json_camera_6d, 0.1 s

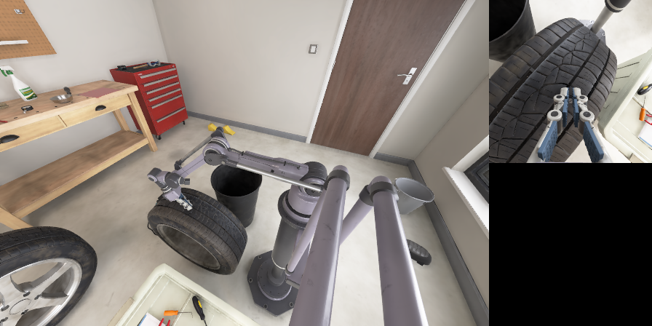R -291 223 848, 43 72 54, 22 50 -84, 6. Camera 1396, 0 -76 -64
{"arm": {"position": [-0.291, 0.223, 0.848], "rotation": [0.875, -0.482, -0.051, 0.224, 0.496, -0.839], "gripper": 0.006}}

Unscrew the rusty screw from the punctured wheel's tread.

{"arm": {"position": [-0.293, 0.230, 0.856], "rotation": [0.821, -0.569, 0.044, 0.378, 0.486, -0.788], "gripper": 0.000}}
